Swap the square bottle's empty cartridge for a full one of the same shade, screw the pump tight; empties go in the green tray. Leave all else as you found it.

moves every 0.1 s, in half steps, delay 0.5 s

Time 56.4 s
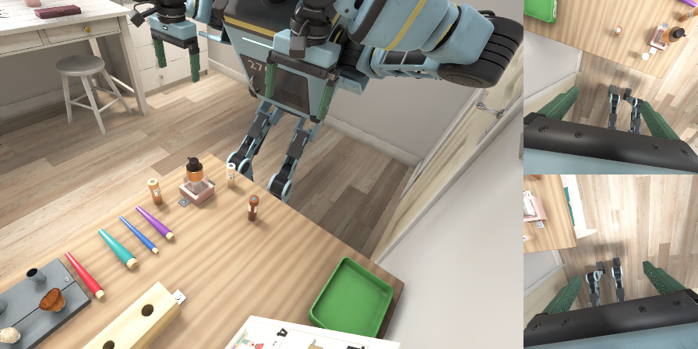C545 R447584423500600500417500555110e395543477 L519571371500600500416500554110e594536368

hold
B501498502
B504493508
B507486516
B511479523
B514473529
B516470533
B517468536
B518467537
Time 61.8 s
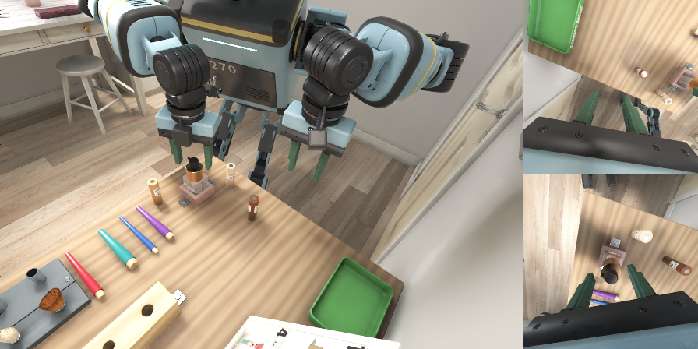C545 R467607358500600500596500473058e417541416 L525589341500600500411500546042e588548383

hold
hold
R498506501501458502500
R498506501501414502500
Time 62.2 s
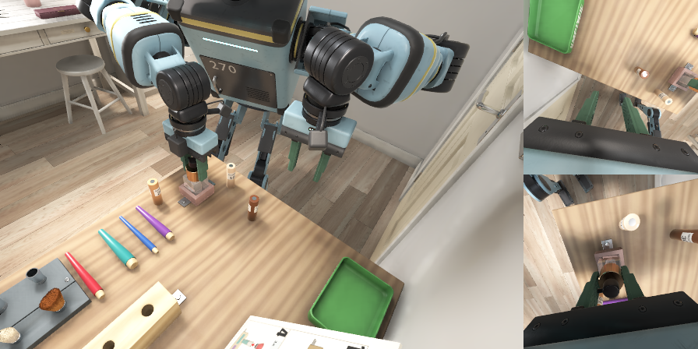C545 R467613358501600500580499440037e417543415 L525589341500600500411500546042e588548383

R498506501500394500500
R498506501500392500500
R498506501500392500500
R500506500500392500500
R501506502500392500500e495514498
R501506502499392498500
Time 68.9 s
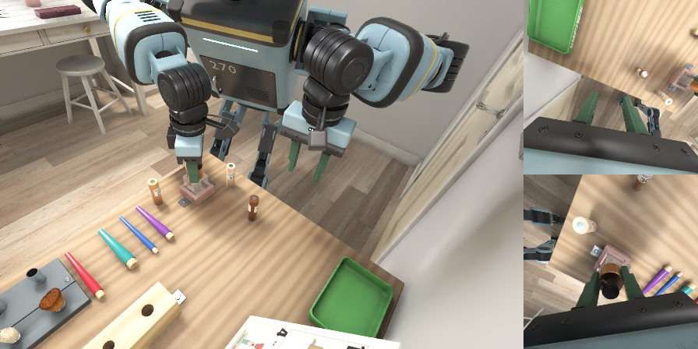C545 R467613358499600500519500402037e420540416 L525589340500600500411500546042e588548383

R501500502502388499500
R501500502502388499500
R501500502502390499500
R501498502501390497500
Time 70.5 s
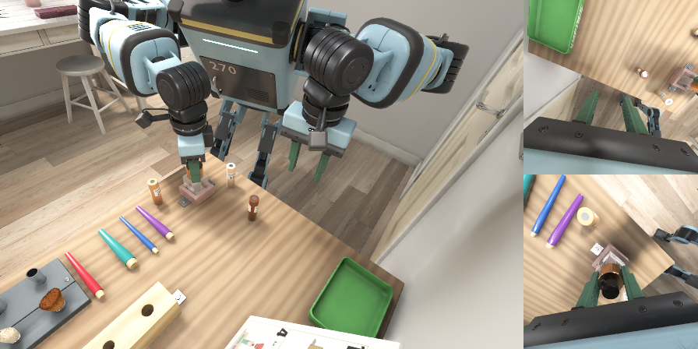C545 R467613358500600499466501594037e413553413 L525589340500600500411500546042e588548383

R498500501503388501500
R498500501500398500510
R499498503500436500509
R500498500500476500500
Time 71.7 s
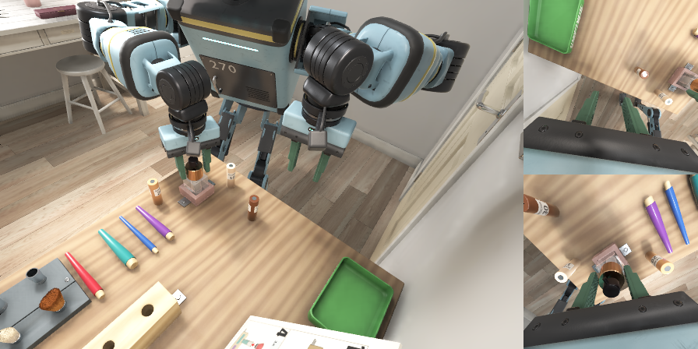C545 R467612358500600500412500453046e413557413 L525589340500600500411500546042e588548383

R500500500501610502500
R502500499500612500500e503484503
R500500500500610500500
R500500500500610500500
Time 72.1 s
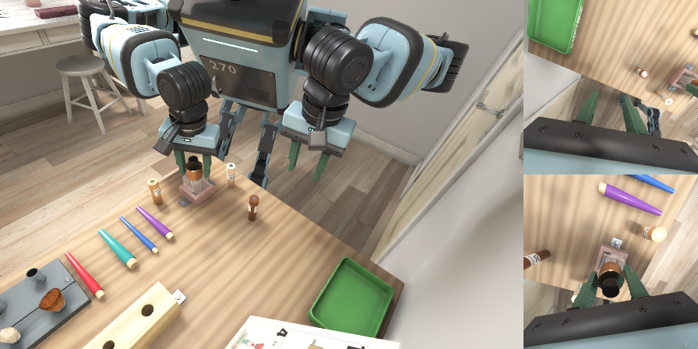C545 R467612358500600500403500523046e413555413 L525589340500600500411500546042e588548383

R500500500500608500500
R500500500501610502500
R500500500501610502500
R500500500500610500500
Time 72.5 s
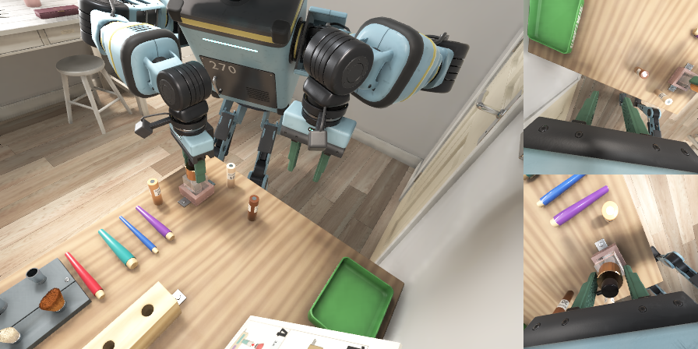C545 R467612358500600500451500587046e414553413 L525589340500600500411500546042e588548383

R500500500500610500500
R500500500501610502500e510480503
R502500499501612502500
R502500499500604500500
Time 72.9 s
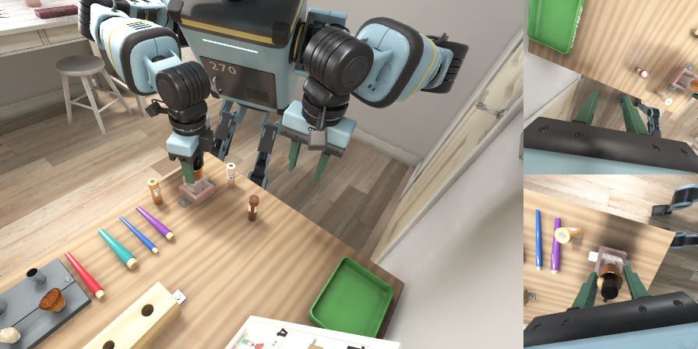C545 R467612358500600501531499595046e414551413 L525589340500600500411500546042e588548383

R500502500500564500500
R497498499500522500500
hold
R500500500500500500482
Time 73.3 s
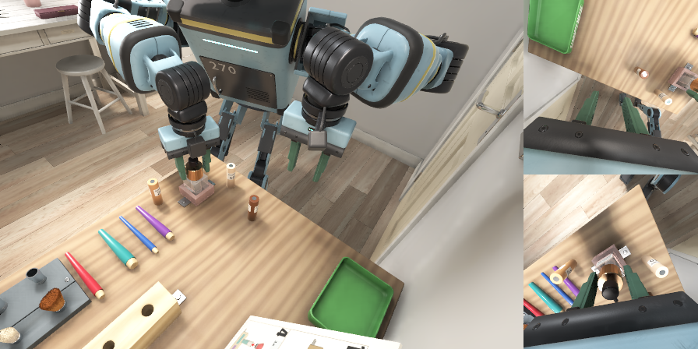C545 R467612358500600501586499551046e415548414 L525589340500600500411500546042e588548383

hold
hold
hold
hold
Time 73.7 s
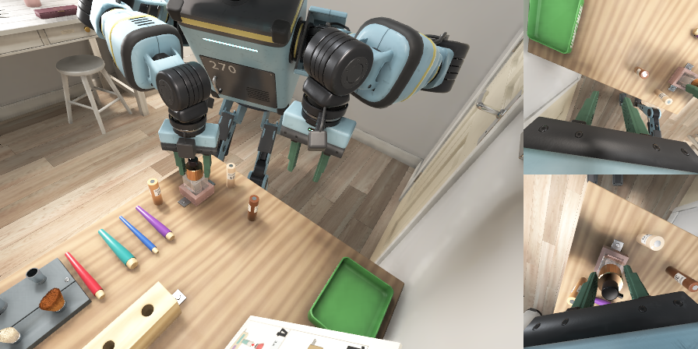C545 R467612358500600500600500494046e416546414 L525589340500600500411500546042e588548383

hold
R500500500500454500500
R500500500500408500500
R500500500499390498500
R500500500499390498500
R500500500499390498500
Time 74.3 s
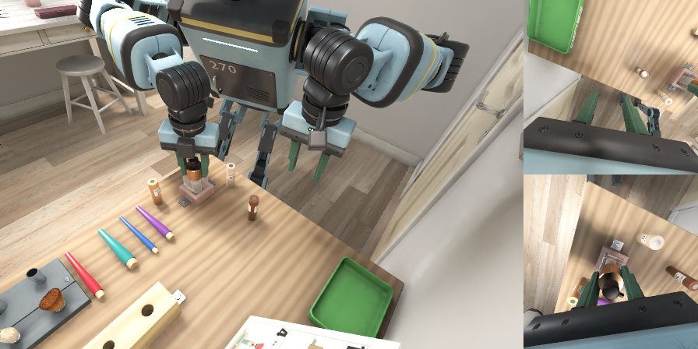C545 R467612358500600500600500494037e416546414 L525589340500600500411500546042e588548383

R502500499499390498500e497508499
R503500501499390498500
R503500501499390498500
R503500501501390497500
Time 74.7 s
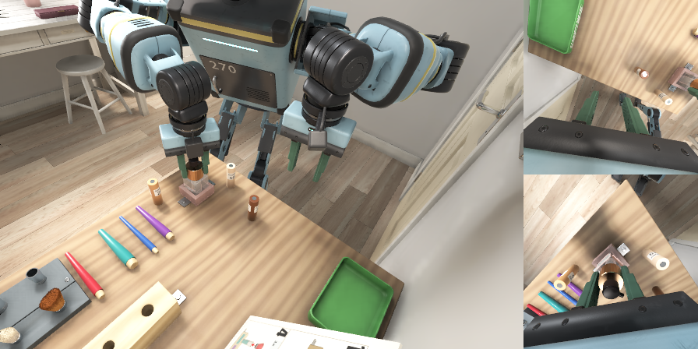C545 R467612358500600500589500546037e415548414 L525589340500600500411500546042e588548383

R503500501501390497500
R503500501501390497500
R503500503501388497500
R503500503501390497500e499508498
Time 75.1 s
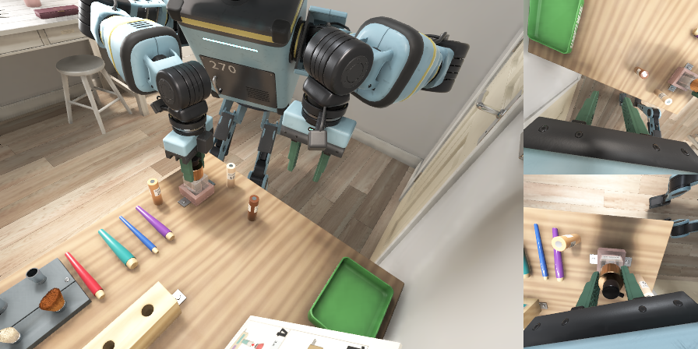C545 R467612358499600500527500596037e414550413 L525589340500600500411500546042e588548383

R501500504504388499500
R501500504504388499500
R501500502502390499500
R501500502502390499500
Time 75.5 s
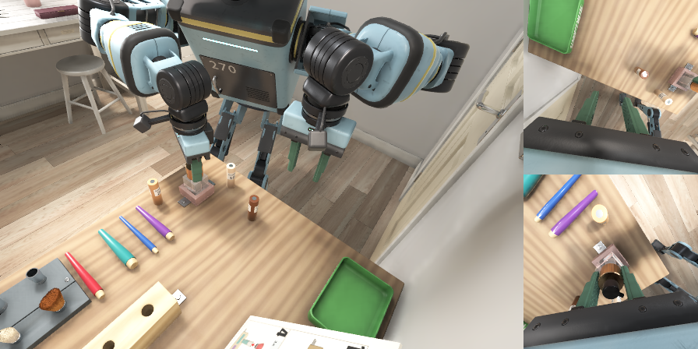C545 R467612358499600499448500585037e414553413 L525589340500600500411500546042e588548383

R501498502502396499500
R501492502502436499500
R499486503
R499488503500496500500
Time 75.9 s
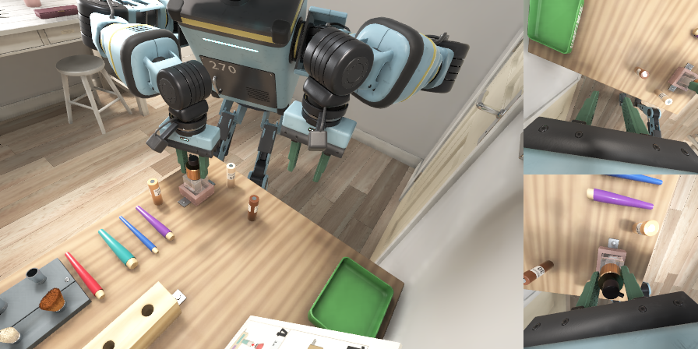C545 R467612358499600499402499519037e413555413 L525589340500600500411500546042e588548383

hold
hold
hold
R500482500 L479502507500484500500
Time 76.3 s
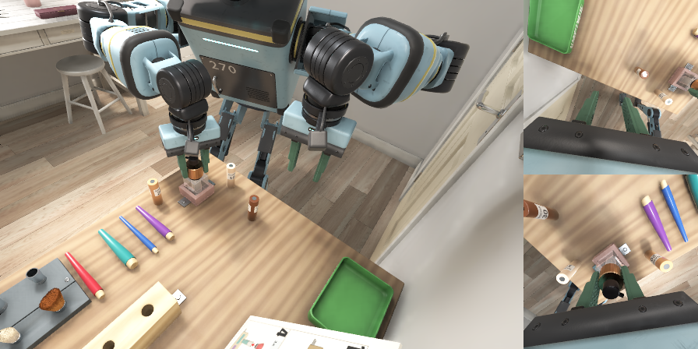C545 R467611358500600500412500453037e413557413 L525589340500600500411500546042e588548383

R496462501500502500500e499474504 L456504514500466500500e487498494
R481454513500506500500e478466510 L433506520500458500500e460486484
R461460529500510500500 L418508525500458500500e446484479
R440476545500512500500 L408510529500458500500e439484479
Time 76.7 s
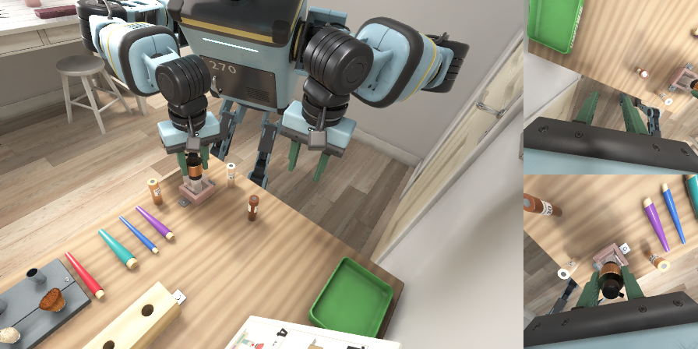C545 R467610358500600500413500451037e413556413 L525589340500600500411500546042e588548383

R428488555502512499500 L408510529500460500500e436486480
R423498559502512499500 L408510529500460500500e432488482
R422498560500512500500 L408510529500458500500e429488485
R422498560500512500500 L410508528500458500500e426488488
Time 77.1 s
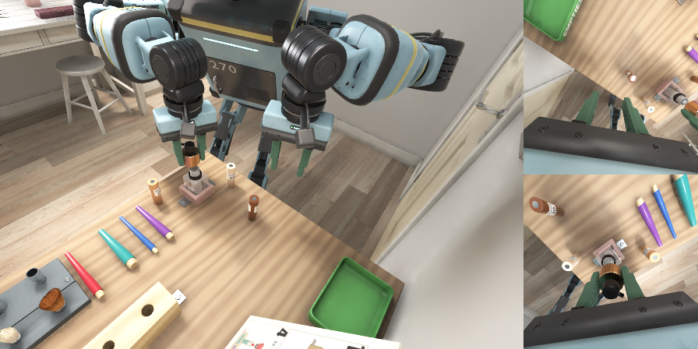C545 R464602360499600500411499454037e411551414 L515590344500600500403500523042e583546381

R422500560503512501500 L410510528500458500500e425492491
R423500559503514501500 L410514528501458502500e423496493
R428502555502514499500 L416518526501460502500e427500497
R441500544500512500500 L433524522500460500500e441500500
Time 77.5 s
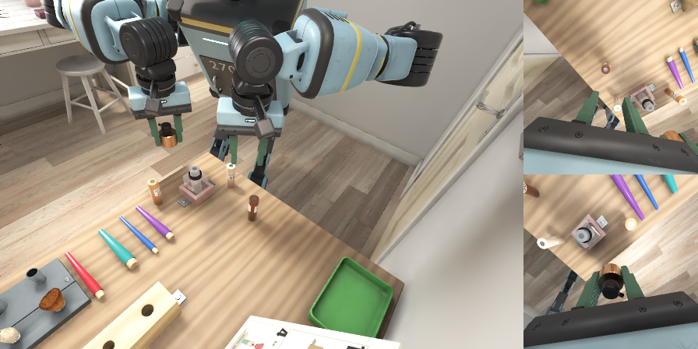C545 R449600372500600500407500462037e393548421 L495592350500600500400500493042e569543376

R458498532500510500500 L454528514498460501500
R479500518503506501500 L479528506500468500500
L494522502500478500500
L500514500
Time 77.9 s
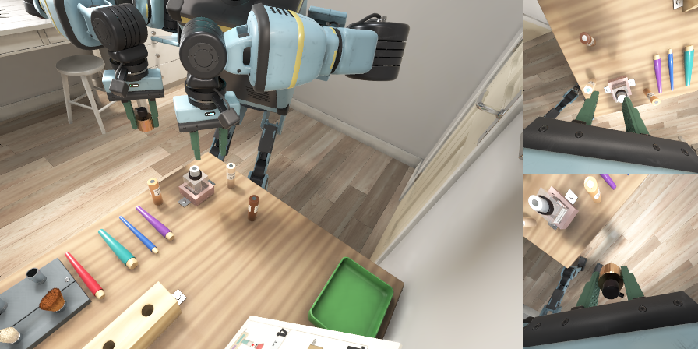C545 R432600385500600500404500471037e375548433 L475595356500600500407500462042e552541374

L500506500
L500502500
L500502500
hold
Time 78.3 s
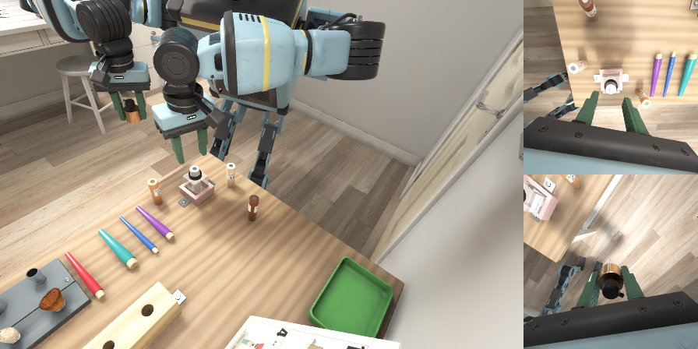C545 R425600391500600500403500477037e367549441 L467601359500600500420501440042e542542374

hold
hold
L503514497
L506528494
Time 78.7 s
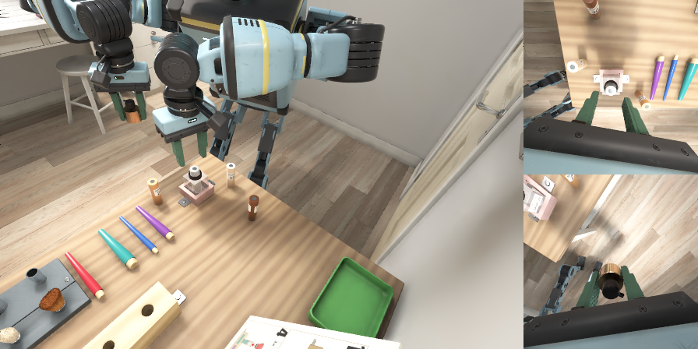C545 R425600391500600501403500477037e367549441 L467602359500600500422500438042e542543374

L505536496
L502536499
L500526500
L500514500
hold
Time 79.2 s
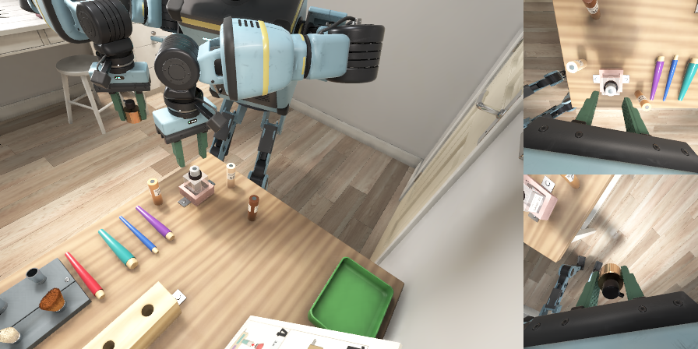C545 R425600391500600501403500477037e367548441 L467603358500600500422500438042e542543374

hold
L500500500500498500470
hold
hold
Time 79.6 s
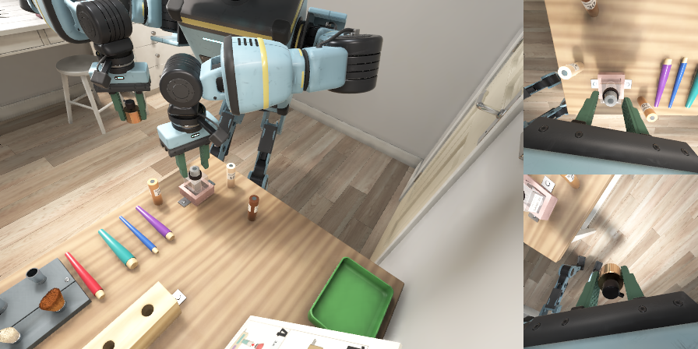C545 R425600391500600501403500477037e367549441 L467610358500600500422500438042e542547373

hold
hold
hold
hold
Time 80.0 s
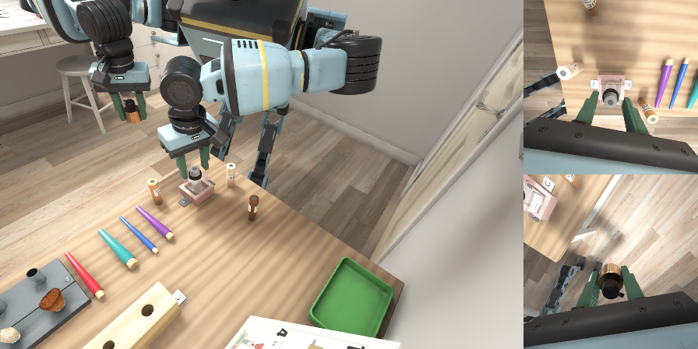C545 R425600391500600501403500477037e367549441 L467611358500600500422500437042e542547372

hold
hold
hold
L500486500
L500470500
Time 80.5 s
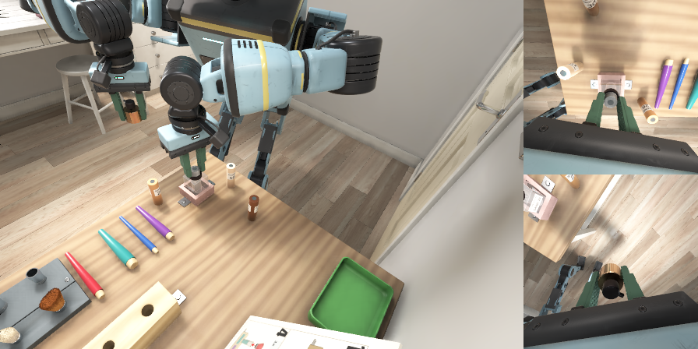C545 R425600391500600501403500477037e367549441 L467611358500600500422500437021e542547372

L500452500
L500442500
L500438500
L504444499e501470510
L521450486
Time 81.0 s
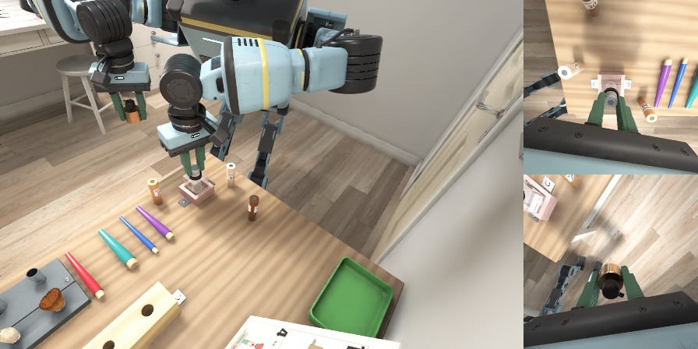C545 R425600391500600501403500477037e367549441 L467609358500600500422500437020e542547373

L544458474
L566476464
L582492456
L588500449
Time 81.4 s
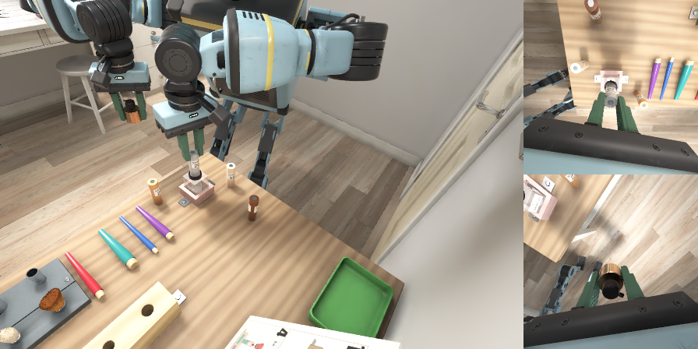C545 R425600391500600501403500477037e367549441 L468597358500600500422500437020e543542374

L588502449e564504507
L589502451500500500500
L587500452
L588502449
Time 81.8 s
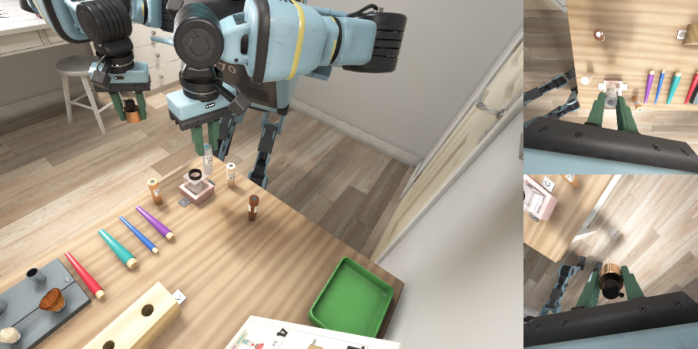C545 R425600391500600501403500477037e367549441 L478590352500600500422500437020e550539375

L588502449
L589502451
L588500449e538506512
L586500450
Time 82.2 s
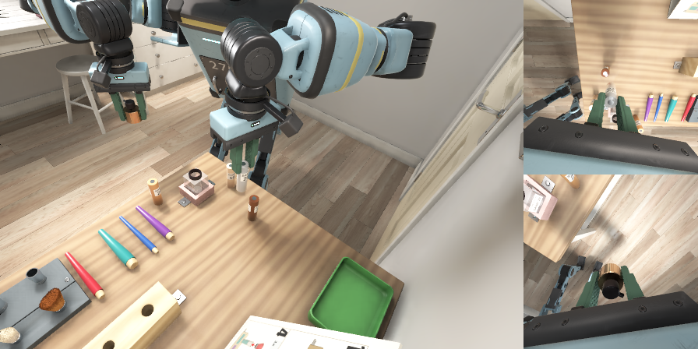C545 R425600391500600501403500477037e367549441 L498590341500600500422500437020e564540376

L586500450
L588504449
L586502450
L587502452
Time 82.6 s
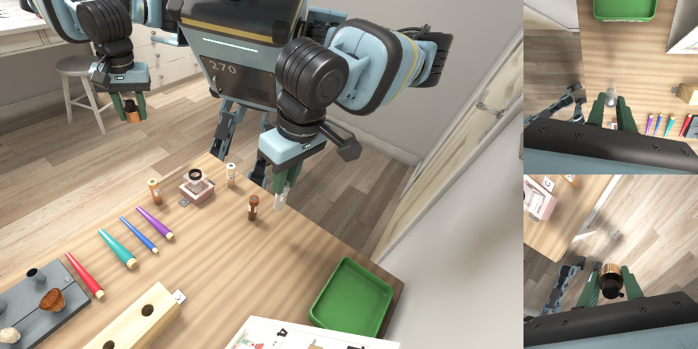C545 R425600391500600501403500477037e367549441 L517590330500600500422500437020e575544378

L587506452
L577526455
L561548463
L535560479e506522500
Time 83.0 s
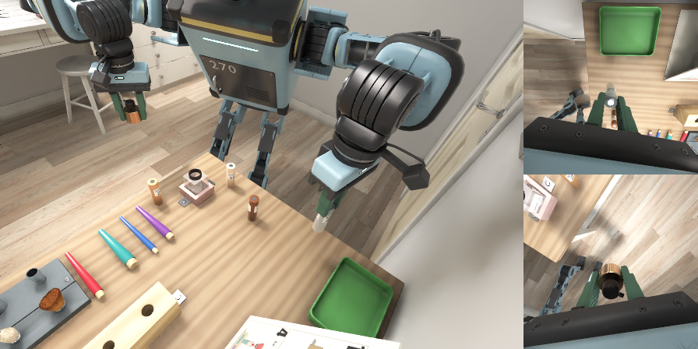C545 R425600391500600501403500477037e367548441 L534590320500600500422500437020e581546380

L511554494e510516503
L500532500
L498510501
hold
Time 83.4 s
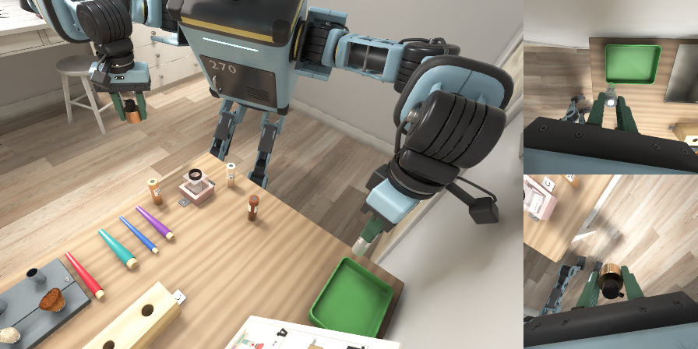C545 R425600391500600501403500477037e367548441 L554594309500600501422500437020e583549380

hold
L492504488
L484512478
L485526482
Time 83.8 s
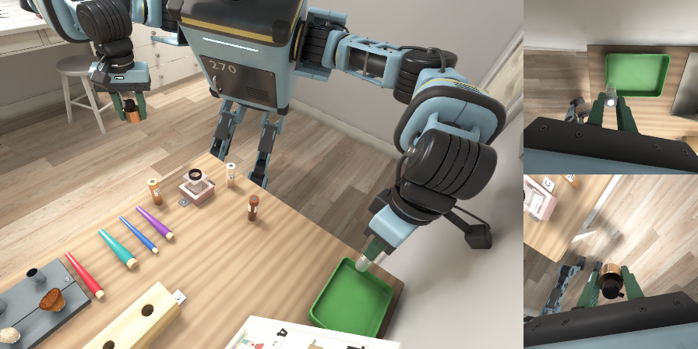C545 R425600391500600501403500477037e367548441 L557604308500600500422500437020e584553379

L493534492
L499536498
L500530500
L500522500
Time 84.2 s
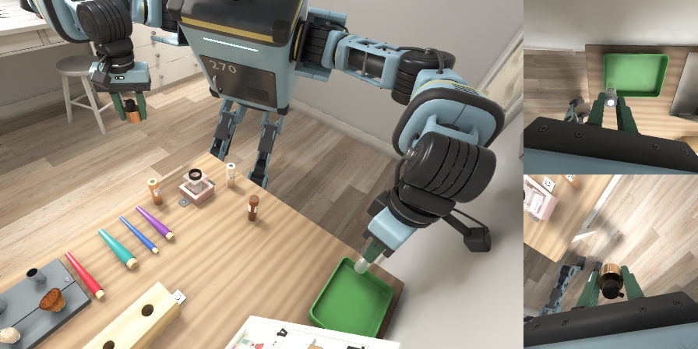C545 R425600391500600501403500477037e367548441 L555604306500600500422500437020e583553379

L500512500500500500522
L500506500
hold
hold
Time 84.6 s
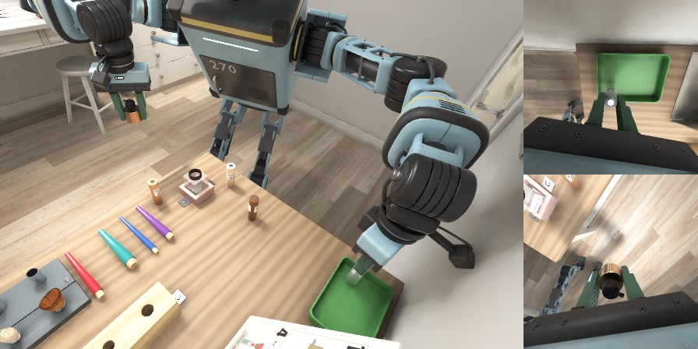C545 R425600391500600501403500477037e367548441 L554610304500600500422500437020e579556377

hold
hold
L500484500
L500466500
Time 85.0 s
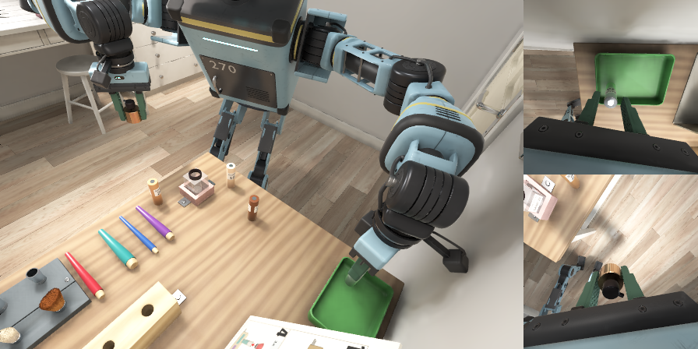C545 R425600391500600501403500477037e367548441 L554614304500600500422501437042e580558377

L498442501
L492428503
L465432515
L434450528
L413474535e488476502
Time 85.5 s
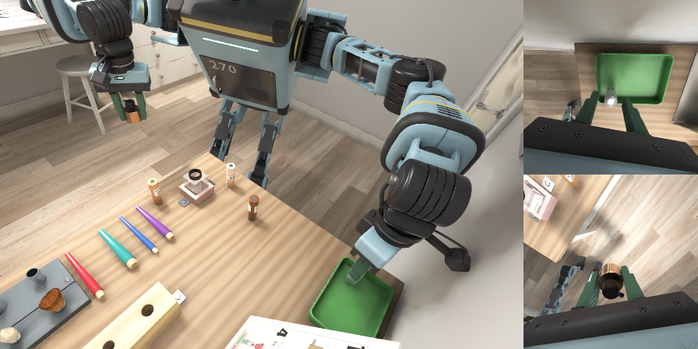C545 R425600391500600501403500477037e367548441 L554611304500600500422501437042e580557377

L406494540
L406504540
L403504539
L403502539
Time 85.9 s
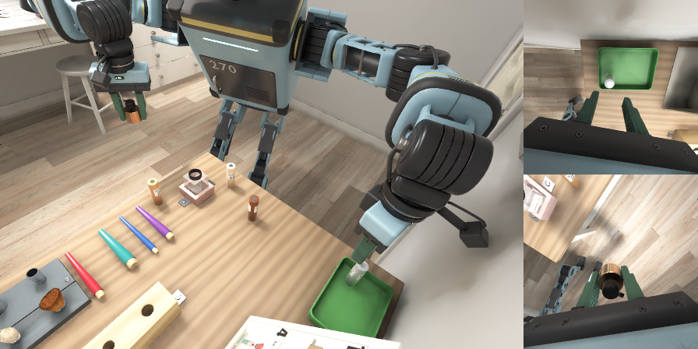C545 R425600391500600501403500477037e367548441 L549598307500600500422500437042e578552377

L404502541
L404502541e457490492
L404502541e450488492
L402502539e447492494
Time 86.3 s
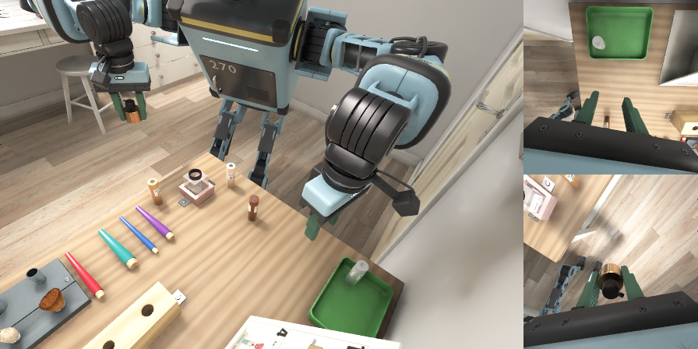C545 R425600391500600501403500477037e367548441 L529596315501600500422500437042e575548377

L403502539e442496493
L406504540e439496494
L404502541e436492499
L403502539
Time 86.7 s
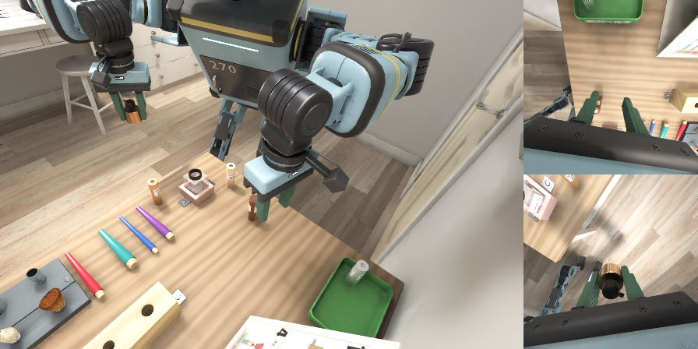C545 R425600391500600501403500477037e367549441 L508597323501600500422500437042e566547375

L403502539
L403504539
L405504538
L404504541
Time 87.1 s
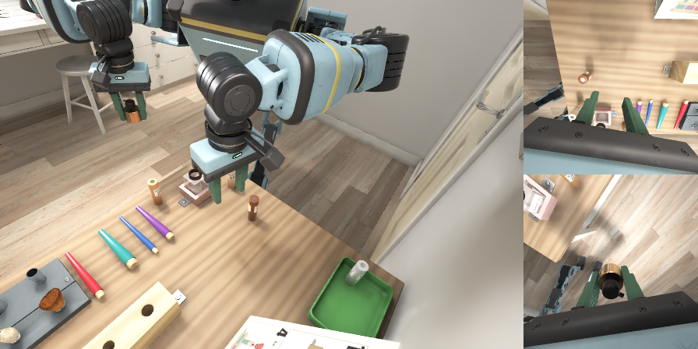C545 R425600391500600501403500477037e367549441 L489597331500600500422500437042e554545373

L408508539
L424518531
L448526521
L474524509
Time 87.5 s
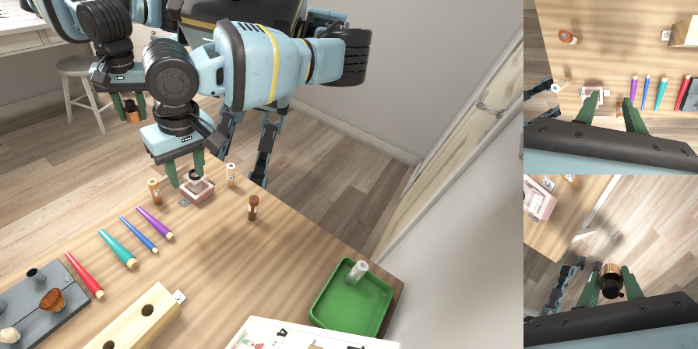C545 R425600391500600501403500477037e367549441 L466598341500600500422501437042e537545374

L492520503
L500514500
L500508500
hold
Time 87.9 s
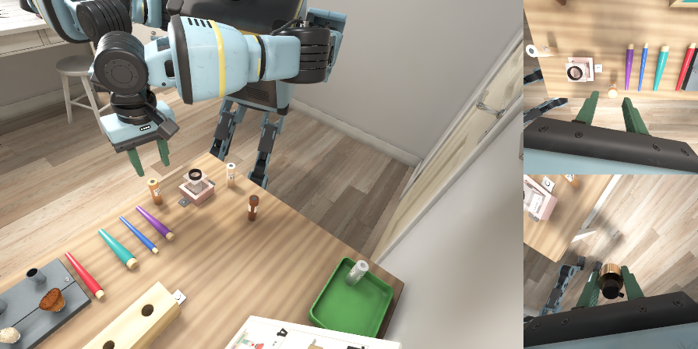C545 R425600391500600501403500477037e367549441 L448601348500600500422501437042e520547377

hold
hold
L502518499
L502534499
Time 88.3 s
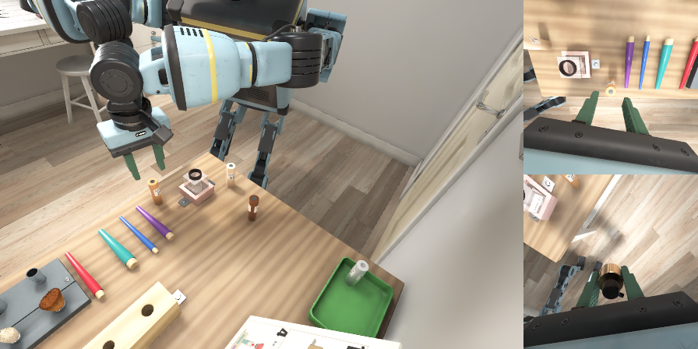C545 R425600391500600501403500477037e367549441 L446605349500600500422500437042e517550378

L502542499
L500536500
L500524500
L500512500
L500504500
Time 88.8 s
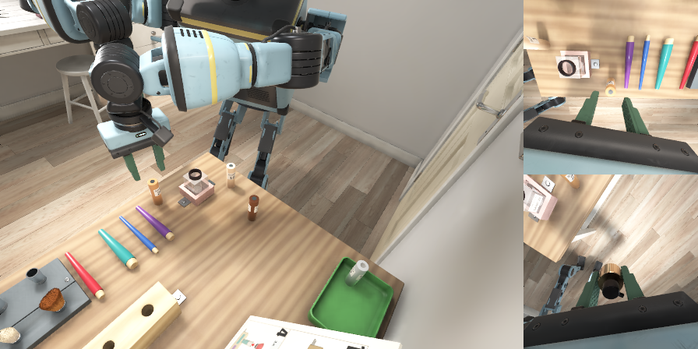C545 R425600391500600501403500477037e367549441 L446606349500600500422500437042e517550378

L500502500
L500500500500500500470
hold
hold
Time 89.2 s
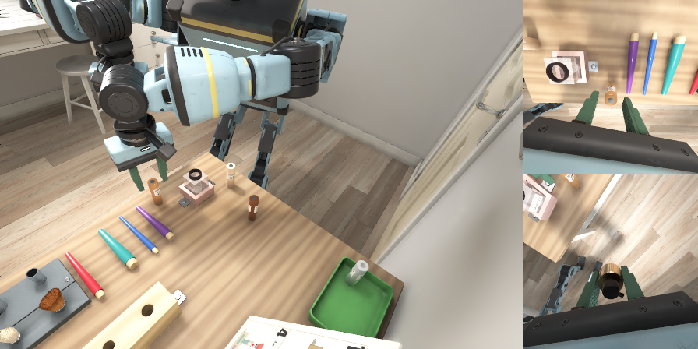C545 R425600391500600501403500477037e367549441 L446613349500600500422500437042e517554377

hold
hold
hold
L500484500e501486504
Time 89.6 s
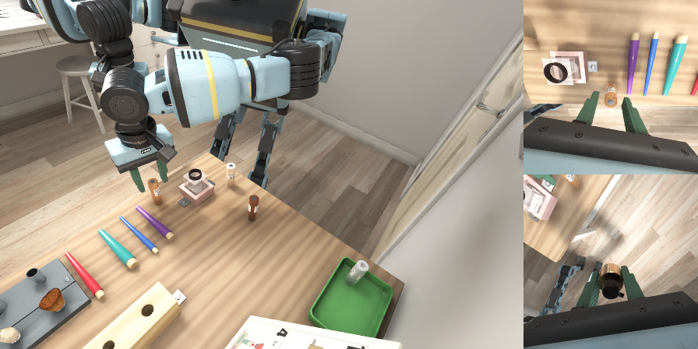C545 R425600391500600501403500477037e367549441 L446614349500600500422500437034e517555377

L500466500500500500490e498476505
L500446500
L500430500
L505418502
L513420506
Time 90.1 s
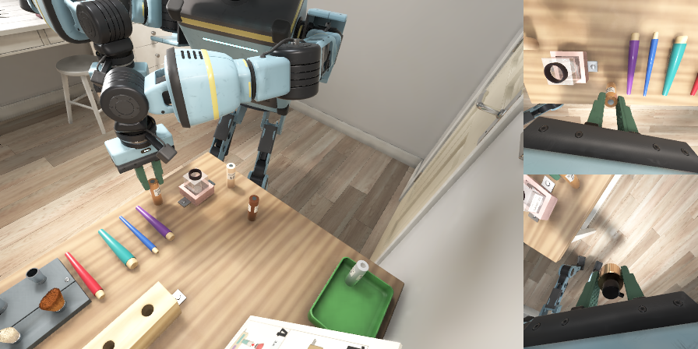C545 R425600391500600501403500477037e367549441 L446614349500600500422500437020e517555377

L537436514
L562462525
L578484529
L579500531
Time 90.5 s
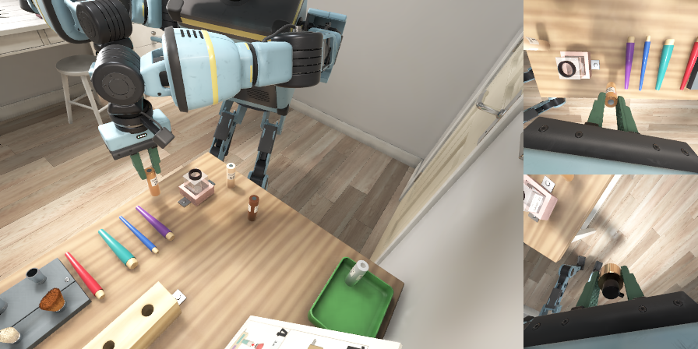C545 R425600391500600501403500477037e367549441 L446603349500600500422500437020e517548378

L564514526
L545522518e551500494
L520520510e525502498
L505510502e508502499
